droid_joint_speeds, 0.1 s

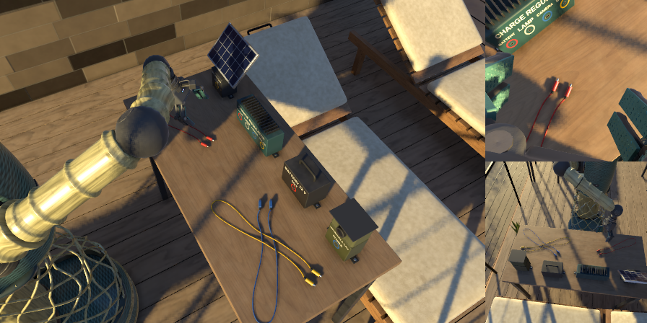R joints 123 11 58 99 91 74 140, 785 53 217, 43 -26 -86, -79 -57 -22, 112. Torso joints 646. Base. Camera 411 -889 1277, 31 50 -81, 86 -51 1

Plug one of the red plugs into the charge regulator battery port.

[-0.12, -0.30, 0.03, -0.22, 0.14, 0.40, 0.09, 0.00, 0.006, 0.000, 0.000, 0.00]
